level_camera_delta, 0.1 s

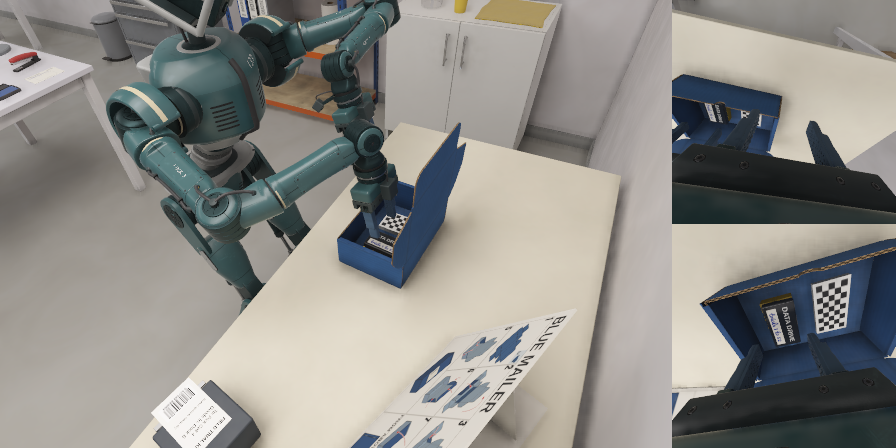R 63 661 657, 18 97 -13, 56 1 83, 64. L 39 614 874, 29 94 -19, 54 0 84, 66. Base. Camera 762, -4 71 70, 100 6 0

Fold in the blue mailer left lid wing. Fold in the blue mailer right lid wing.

R491465484506519495497 L525486493503518497498 B500500500
